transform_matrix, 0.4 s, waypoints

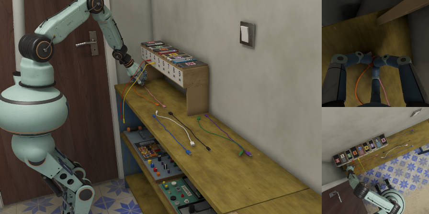R 579 252 777, 53 6 -84, 51 -82 27, 8, tips 0 -16 133, 4 2 131, -13 8 133. Base. Camera -199 -1724 1460, 38 85 -37, 90 -43 -5
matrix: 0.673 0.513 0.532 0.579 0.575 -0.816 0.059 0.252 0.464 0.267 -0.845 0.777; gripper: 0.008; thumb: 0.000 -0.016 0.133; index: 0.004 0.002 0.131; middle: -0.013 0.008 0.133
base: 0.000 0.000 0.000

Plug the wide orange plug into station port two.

matrix: 0.672 0.513 0.534 0.583 0.576 -0.815 0.060 0.253 0.466 0.267 -0.844 0.775; gripper: 0.000; thumb: 0.000 -0.012 0.131; index: 0.003 0.002 0.130; middle: -0.009 0.004 0.130
